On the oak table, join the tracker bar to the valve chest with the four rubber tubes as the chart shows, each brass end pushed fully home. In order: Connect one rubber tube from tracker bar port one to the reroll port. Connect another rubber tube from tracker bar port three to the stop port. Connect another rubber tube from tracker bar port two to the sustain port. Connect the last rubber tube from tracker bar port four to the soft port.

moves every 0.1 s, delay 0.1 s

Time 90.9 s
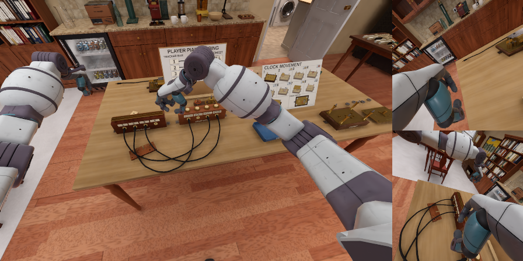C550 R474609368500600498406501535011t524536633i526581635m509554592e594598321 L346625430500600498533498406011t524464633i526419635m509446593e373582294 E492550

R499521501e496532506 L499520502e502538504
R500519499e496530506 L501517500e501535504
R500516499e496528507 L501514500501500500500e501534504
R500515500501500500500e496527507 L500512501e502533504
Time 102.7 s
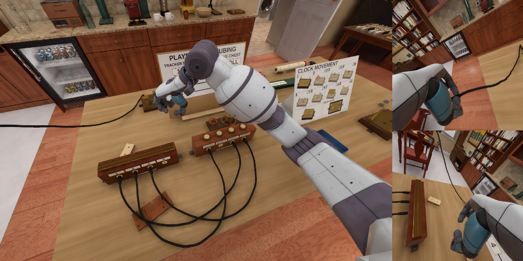C550 R475601359500600500406500535011t524536633i526581635m509554592e592602316 L352568307500600500563500423000t524456633i527432636m509444579e339584201 E492550

hold
B499500502
B493500511
B484500528
Lt503482492i505520485 B473500546
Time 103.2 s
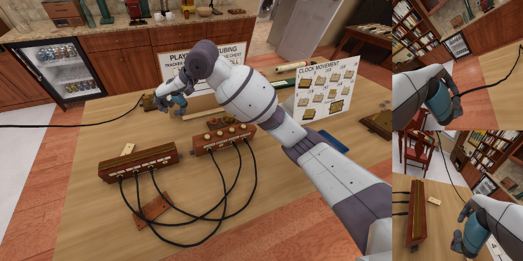C550 R475601358500600500406500535011t524536633i526581635m509554592e592601315 L352569307500600500563500423000t524456633i527432636m509444579e339584200 E492550

B464499559
B460499565
B461499565
B465499559
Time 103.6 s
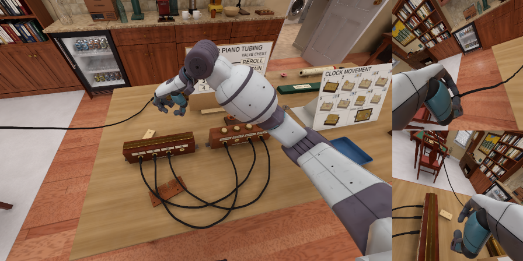C550 R475601359500600500406500535011t524536633i526581635m509554592e593602316 L352569307500600500563500423000t524456633i527432636m509444579e340584201 E492550

B473499546
L501500503 B484499528
hold
hold
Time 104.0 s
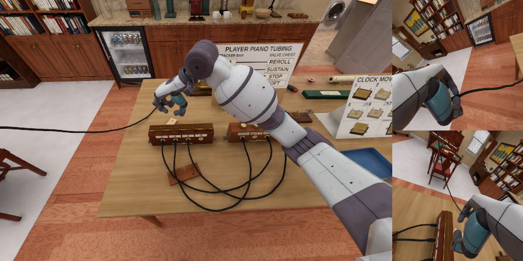C550 R475600359500600501406500535011t524536633i526581635m509554592e592602317 L352568308500600501563501422000t524456633i527432636m509444579e340585202 E492550

hold
hold
hold
hold
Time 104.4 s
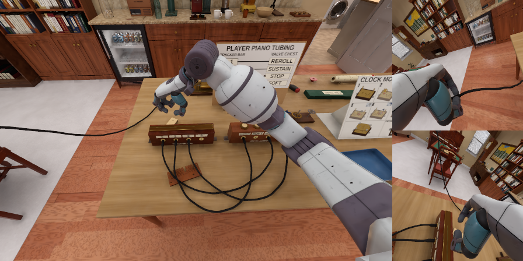C550 R475601358500600500406500535011t524536633i526581635m509554592e592601315 L352568307500600500563500422000t524456633i527432636m509444579e339584200 E492550

hold
hold
hold
hold
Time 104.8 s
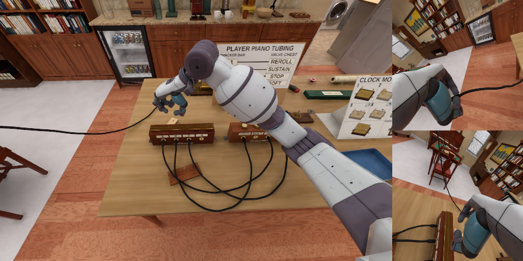C550 R475601359500600500406500535011t524536633i526581635m509554592e592602316 L352568307500600500563500423000t524456633i527432636m509444579e339584201 E492550

hold
hold
hold
hold
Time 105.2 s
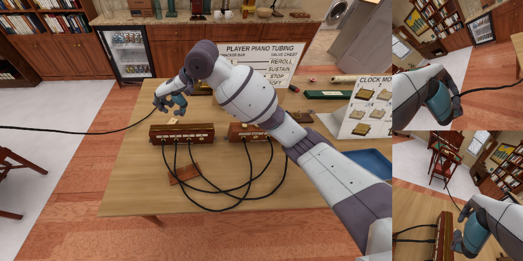C550 R475601359500600500406500535011t524536633i526581635m509554592e592602316 L352568307500600500563500423000t524456633i527432636m509444579e339584201 E492550

hold
Li505521484
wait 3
R499501504
R496502509
